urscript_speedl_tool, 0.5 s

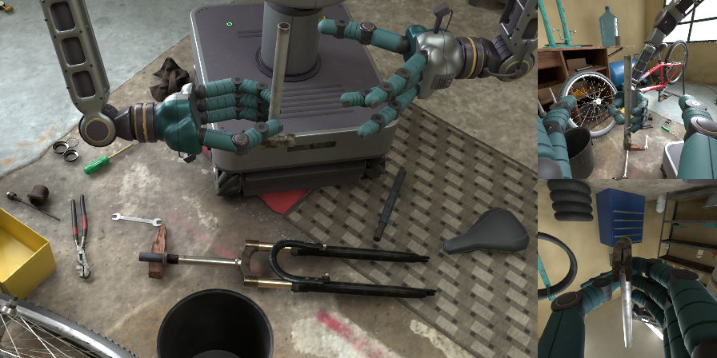R 58 861 898, 100 -4 9, -9 2 100, 17, tips 0 -27 231, 37 16 234, 0 18 235, -37 19 234. L 192 714 914, -99 1 -11, -11 4 99, 202, tips 0 119 232, 37 -164 207, 0 -116 235, -37 -164 207. Camera 1402, 5 76 65, 100 -7 0

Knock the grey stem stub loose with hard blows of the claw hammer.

speedl(in_tool([0.070, 0.001, -0.060, -0.05, 0.43, -0.05]), a=5) # right
rq_move(253) # right
set_thumb([0.000, 0.000, 0.000]) # right
set_index([0.000, 0.000, 0.000]) # right
set_middle([0.000, -0.001, -0.003]) # right
set_ring([0.000, 0.000, 0.000]) # right
speedl(in_tool([-0.075, 0.017, -0.008, 0.04, -0.26, -0.05]), a=5) # left
rq_move(39) # left
set_thumb([0.000, -0.030, -0.001]) # left
set_index([0.000, 0.000, 0.000]) # left
set_middle([0.000, 0.041, 0.000]) # left
set_ring([0.000, 0.000, 0.000]) # left
